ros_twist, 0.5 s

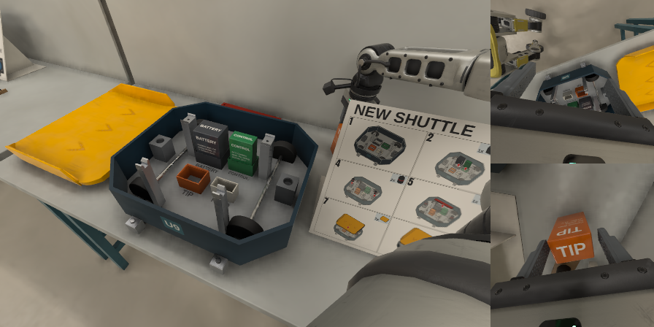R 399 -573 83, -1 0 -100, 85 -53 0, 78. L 380 150 405, 0 0 -100, 100 0 0, 110. Base. Head -32 45. Camera 109 -43 485, 60 -37 -71, -53 -85 0

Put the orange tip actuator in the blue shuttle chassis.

right_twist: {linear: {x: 0.001, y: 0.002, z: 0.024}, angular: {x: 0.00, y: 0.00, z: 0.00}}
right_gripper: {position: 0.040}
left_twist: {linear: {x: 0.000, y: 0.000, z: 0.000}, angular: {x: 0.00, y: 0.00, z: 0.00}}
left_gripper: {position: 0.110}
cmd_vel: {linear: {x: 0.000, y: 0.000}, angular: {z: 0.000}}
head: {pan: 0.00, tilt: 0.00}
